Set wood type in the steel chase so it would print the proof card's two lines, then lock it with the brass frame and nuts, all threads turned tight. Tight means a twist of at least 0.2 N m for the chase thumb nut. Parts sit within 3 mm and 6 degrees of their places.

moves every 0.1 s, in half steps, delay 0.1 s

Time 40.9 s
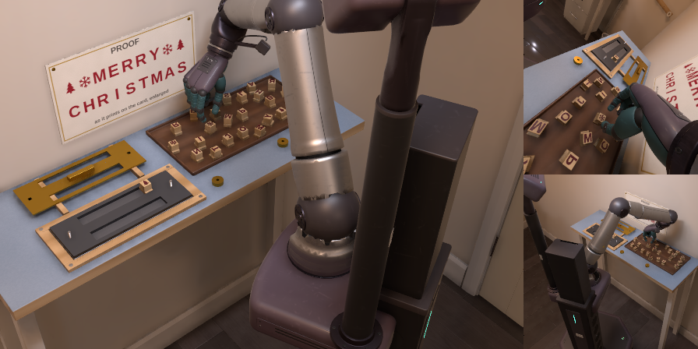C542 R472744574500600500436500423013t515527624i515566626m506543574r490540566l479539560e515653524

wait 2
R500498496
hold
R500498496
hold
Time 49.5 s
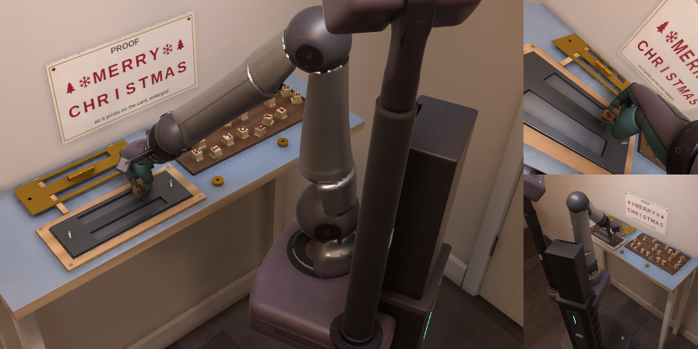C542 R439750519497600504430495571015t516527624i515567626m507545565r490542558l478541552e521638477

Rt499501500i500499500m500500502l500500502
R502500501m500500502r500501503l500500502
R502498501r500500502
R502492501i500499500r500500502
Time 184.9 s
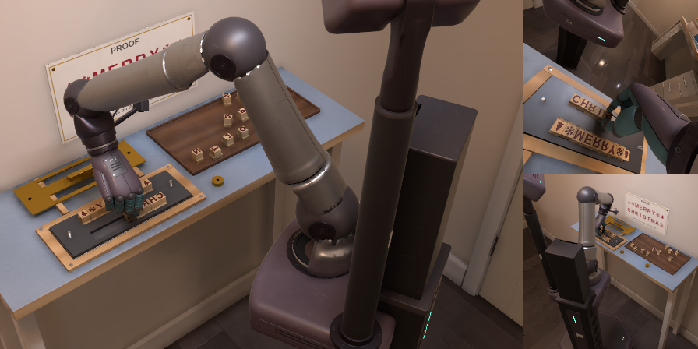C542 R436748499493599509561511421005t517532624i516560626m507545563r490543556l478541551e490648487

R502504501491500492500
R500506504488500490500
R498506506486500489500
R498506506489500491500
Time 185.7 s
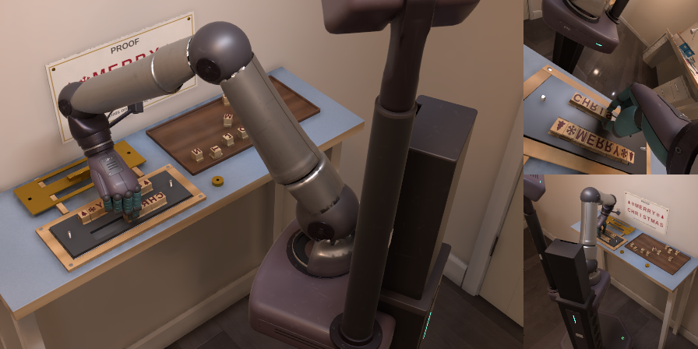C542 R436750500501600499561499421005t517532624i516560626m507545563r490543556l478541551e485652491

Rt501512496i501488496
Rt500504499i500496499
Rt500499500i500501500
Rt500496500i500503500
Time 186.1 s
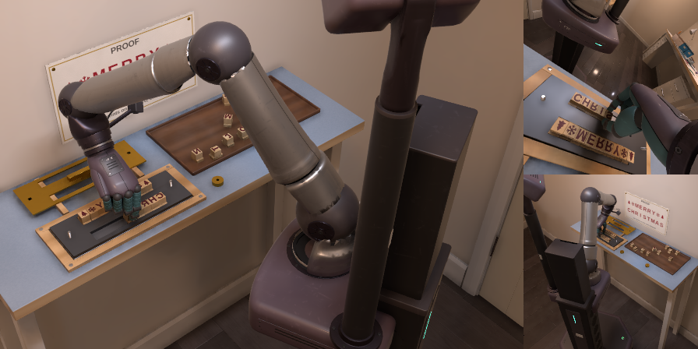C542 R436750500501600499561499421006t516532624i516561626m507545563r490543556l478541551e484652491

Rt500495500i500504500
hold
Rt500498500i500503500m500500502r500499502l500499502
Rm500499506r500498504
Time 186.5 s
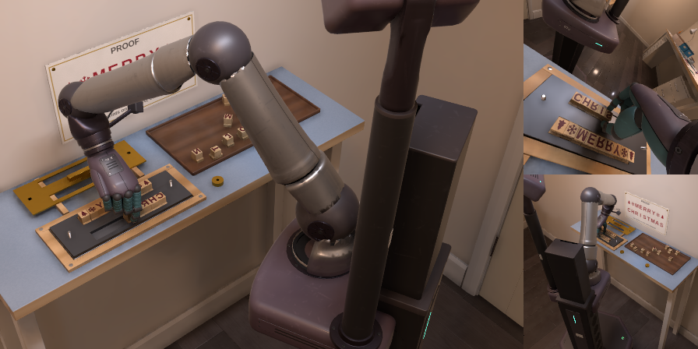C542 R436750500501600499561499421013t516527624i516565626m507545563r490543556l478541551e484652491

Rt499500500m500498507r500499503l500498505
Rm500498505r500499506
Ri499500499m500499504
R502492501r500499504l501500502
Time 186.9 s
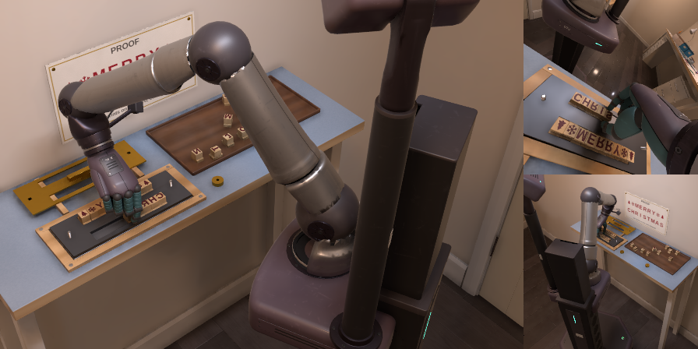C542 R436750500501600499561499421013t515527624i516567626m507542570r490541562l478539556e484652491

R503484502m500500502r500500502l501500502
R507464507500506500500m500501502r500500502e515490491
R515448517500514500500r500500502l500500502
R535444542500538500500
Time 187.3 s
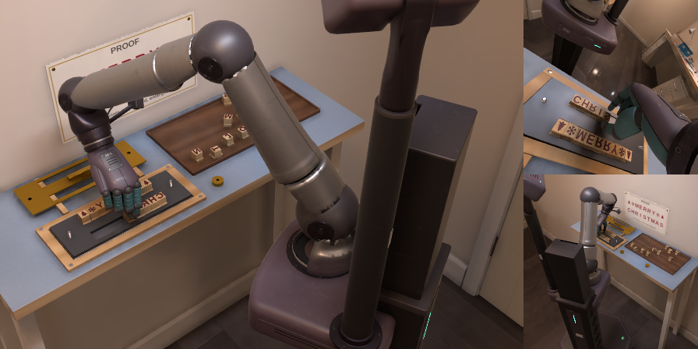C542 R436746500501600499560499420013t515527624i515567625m507543573r490540565l479539558e486652490

R557452570500562500500m499501501
R580468597500584500500
R591484611500598500500
R595494618502604501500
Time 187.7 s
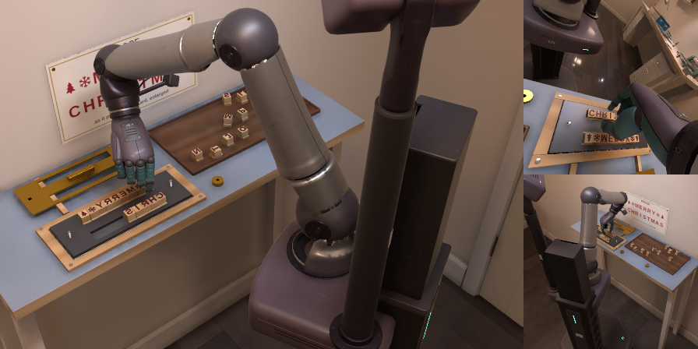C542 R446739513500600499526499404013t515527624i515567625m506544574r490540566l478539560e495647492

R597498619502606501500
R597502619502606501500e543486511
R595506618500604500500
R590516612500600500500
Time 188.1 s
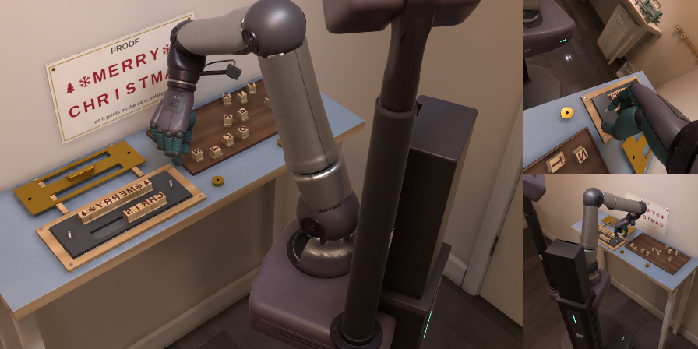C542 R462739533500600500463500407013t515527624i515567625m506544574r490540566l478539560e505643495

R581522600500590500500
R562522573503566499500
R540516545503540499500
R518508521503518499500
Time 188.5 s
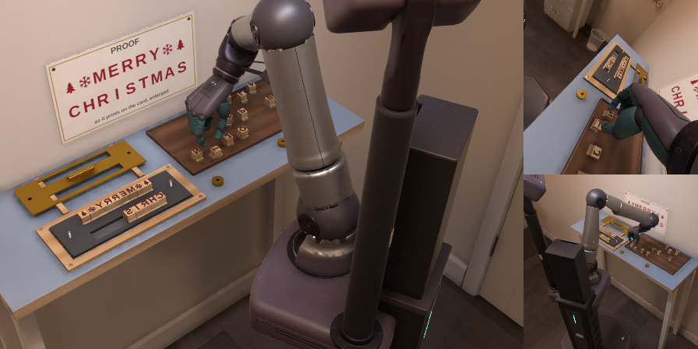C542 R475742550500600500423500436013t515527624i515567625m506544574r490540566l478539560e509643498

R507504507
R502500501500502500500
hold
hold
hold
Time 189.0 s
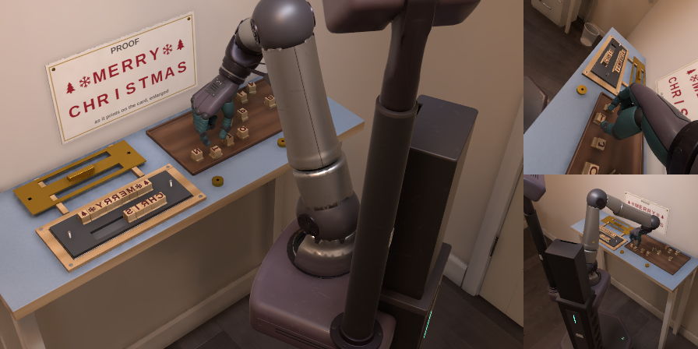C542 R476743551500600500420500440013t515527624i515567625m506544574r490540566l478539560e509643499

hold
R501500498
R502500497
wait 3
R502512501
R502524501500502500500
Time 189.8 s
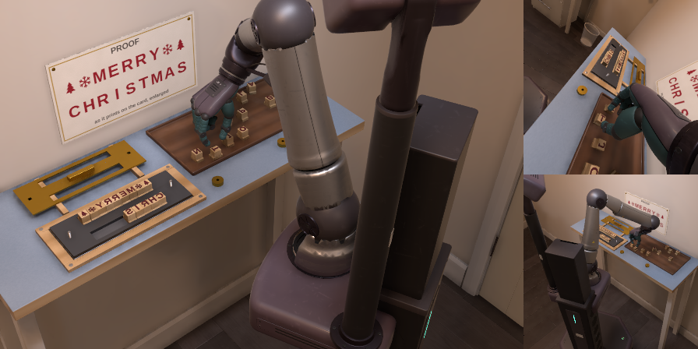C542 R476743551500600500420500440013t515527624i515567625m506544574r490540566l478539560e509643499

R502534501
R503534499
R503528499
R501518498t500505500i500497500
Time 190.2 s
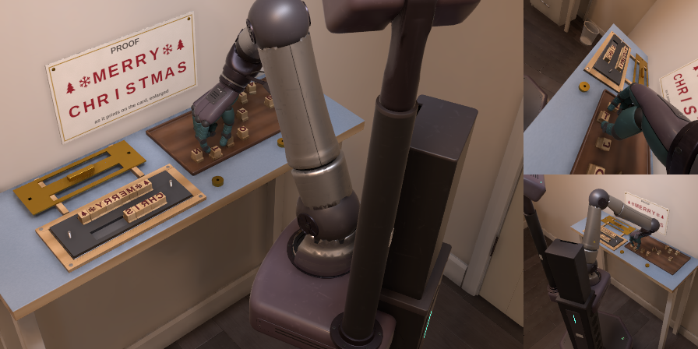C542 R476749551500600500419500441013t515527624i515567625m506544574r490540566l478539560e507644501

R501508498
Ri500497500
Rt500504500i500496500
Rt500504500
Rt500504500i500498500
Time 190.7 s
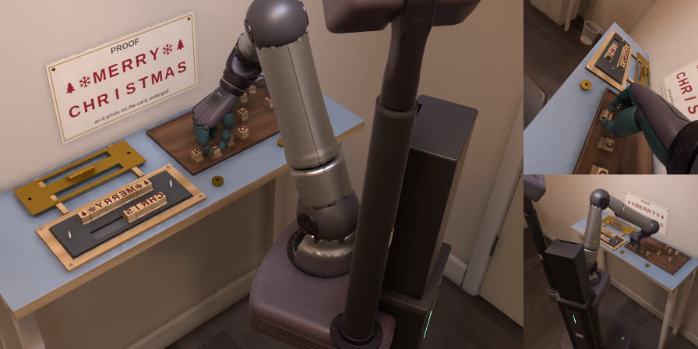C542 R476751551500600500420500441007t515532624i515564625m506544574r490540566l478539560e506645503

Rt500504499i501496499r500500499
Rt501510497i502490497m500500497r500500497l501500498
Rt501514495i502485495
Rm500500497r500500497l501501497
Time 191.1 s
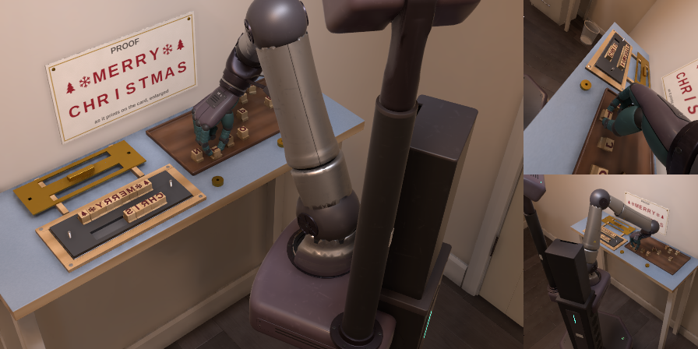C542 R476750551500600500420500441004t515534624i516563625m506544572r490540564l479539558e506645502

Rt501515495i502484495m500500497r500500497
Rm500500497r500500497l501500498
Rm500500497r500500497l500500498
R501494498
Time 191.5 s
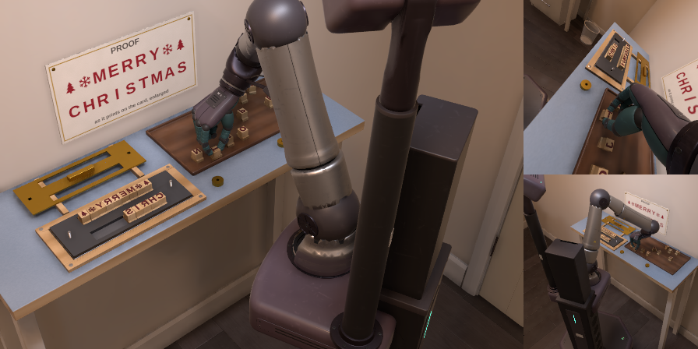C542 R476750551500600500420500441004t515534624i515562625m506544569r490540561l479540556e506645502

R501484498m500500497r500500497l500500498
R499464497
R495446492500504500500m500500497r500501498l500501498
R481438474501520498500
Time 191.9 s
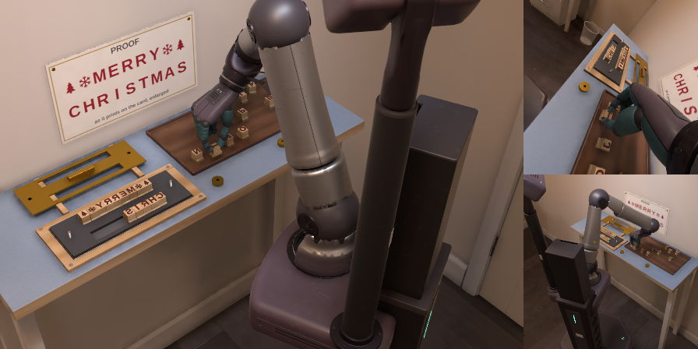C542 R476747551500600500419500441004t515534624i515562625m506544566r490540558l479540553e507644501

R463442450502538497500m500501498r499501499l500501498
R440460423503560495500
R424478404503574495500m500501499r500501499l500501499
R418492398500580496500
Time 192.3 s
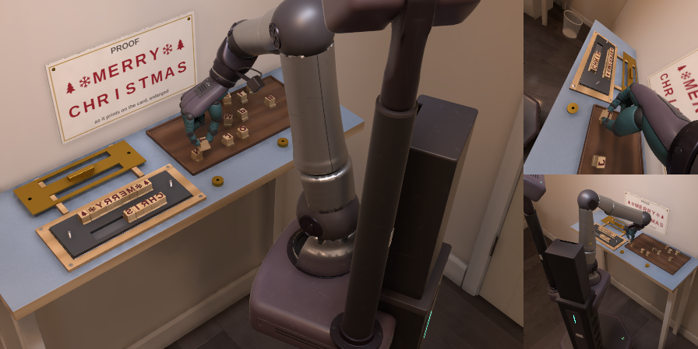C542 R469738542503600501408503462004t515534624i515562625m506545563r490541557l478541551e516639489

R422498400500578496500
R430498412500572496500r499501499
R438498427502562497500
R446498437501554498500
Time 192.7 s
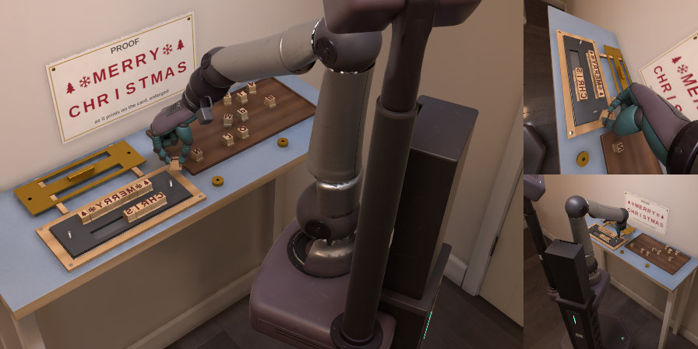C542 R456738526507600500400507506005t515534624i515562625m506545563r490542556l478542551e532637476

R450498442498550499500
R451498443498548499500
R451500443498546499500
R451502443498546499500
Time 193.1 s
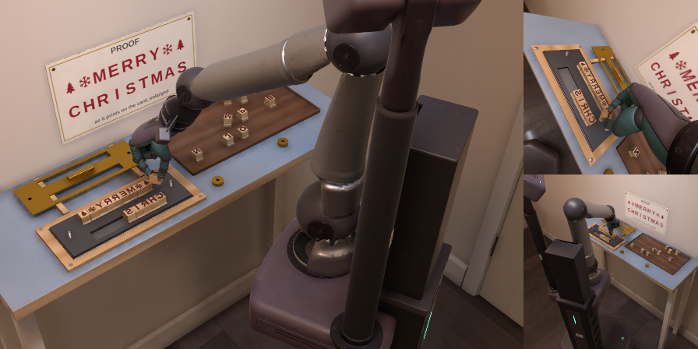C542 R447738515508600498407509535005t515534624i515562625m506545563r489543556l478542551e536637475

R451504443498548499500
R450510442497552498500
R446516437497556498500
R448520440498552499500
